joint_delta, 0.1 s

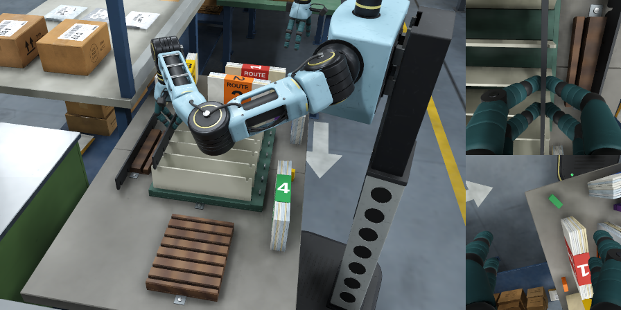R joints 81 99 -71 137 98 -95 -51, 312 -344 182, 0 0 -100, 0 100 0, 112, tips 19 -66 131, 19 66 131, -19 66 131, -19 -66 131. L joints 62 44 -59 96 -107 103 60, 494 217 107, -2 -1 -100, 96 27 -3, 0, tips 19 8 130, 19 -8 131, -19 -8 130, -19 7 131. Torso joints 735. Base. Camera -83 1088 811, 32 -71 -62, -91 -42 2

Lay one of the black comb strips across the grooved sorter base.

R500500500500500500500500i500500500m500500500 L484501491497487479497500t500487493i500521488m500520489r500479488 B500500500
